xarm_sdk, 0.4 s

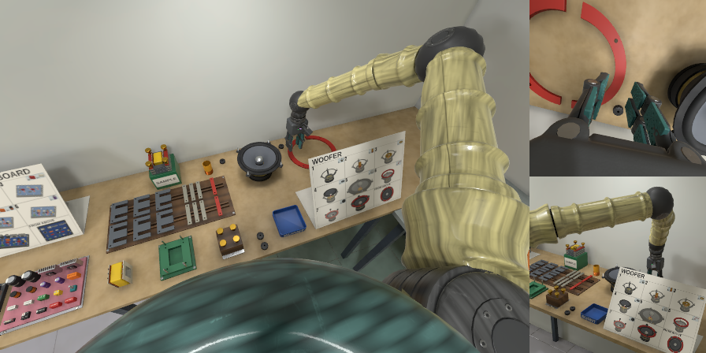R 815 -414 92, 1 0 -100, -2 100 0, 40. Base. Head -19 52. Camera 121 -26 845, 58 -20 -79, -33 -94 0
arm.set_servo_cartesian([814.7, -414.2, 92.0, -180.0, 0.5, -178.6])
arm.set_gripper_position(304)
base.move(0.0, 0.0, 0.0)
head.move(-19.2, 52.0)

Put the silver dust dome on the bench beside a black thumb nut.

arm.set_servo_cartesian([809.2, -382.9, 168.3, -180.0, 0.5, -178.7])
arm.set_gripper_position(326)
